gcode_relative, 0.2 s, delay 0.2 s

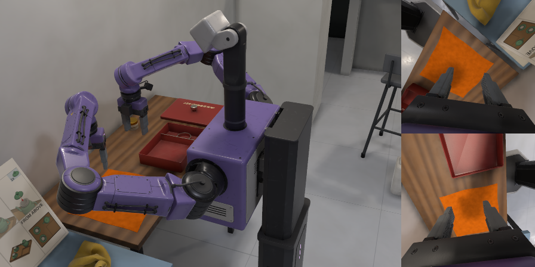R 462 -87 985, 0 0 -100, -100 2 0, 62. L 462 162 994, 0 0 -100, 88 47 0, 60. Base. Camera -354 1041 1803, 38 -76 -53, -91 -42 -5

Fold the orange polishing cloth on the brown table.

T1 G91 G1 X-0.4 Y-0.8 Z0.6
T2 G91 G1 X0.6 Y-0.3 Z0.3
M100 (base) 2.3 0.0 0.5
